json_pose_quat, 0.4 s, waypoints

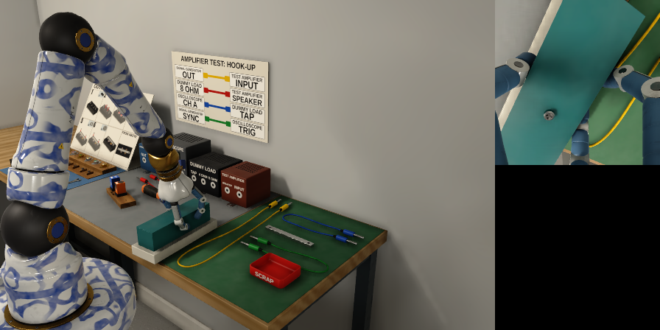R 442 190 64, 30 11 -95, 36 -93 0, 54, tips 0 -50 147, 21 17 144, -21 17 144. Base. Camera -19 -836 631, 50 79 -35, 84 -54 -1
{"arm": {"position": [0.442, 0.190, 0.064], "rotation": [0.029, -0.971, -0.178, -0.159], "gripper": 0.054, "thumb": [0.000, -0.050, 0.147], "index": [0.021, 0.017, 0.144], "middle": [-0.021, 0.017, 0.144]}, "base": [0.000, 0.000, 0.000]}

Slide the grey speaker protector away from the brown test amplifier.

{"arm": {"position": [0.408, 0.177, 0.067], "rotation": [0.030, -0.971, -0.180, -0.157], "gripper": 0.039, "thumb": [0.000, -0.013, 0.136], "index": [0.018, -0.008, 0.137], "middle": [-0.019, -0.007, 0.137]}}
